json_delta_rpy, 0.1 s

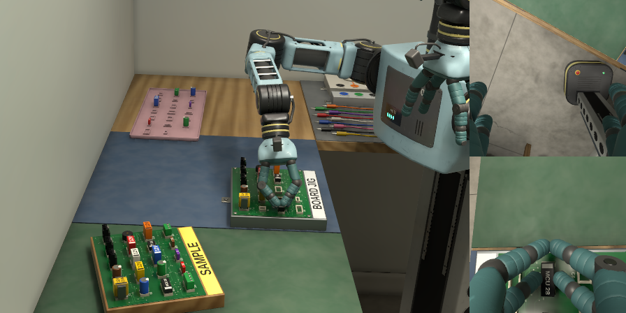R 487 65 59, 12 50 -86, 89 -44 -13, 0, tips 19 -4 131, 19 9 130, -19 13 131, -19 -13 131. L 402 404 355, 0 0 -100, 0 -100 0, 112, tips 19 66 131, 19 -66 131, -19 -66 131, -19 66 131. Base. Camera 1200 1217 755, -42 -81 -40, -90 44 5

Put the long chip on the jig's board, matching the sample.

{"right": {"grip": 0.08, "thumb": {"thumb_x": 0.0, "thumb_y": -8.1, "thumb_z": -0.1}, "index": {"index_x": 0.0, "index_y": 6.0, "index_z": 1.0}, "middle": {"middle_x": 0.0, "middle_y": 4.0, "middle_z": 0.0}, "ring": {"ring_x": 0.0, "ring_y": -4.0, "ring_z": 0.0}}}
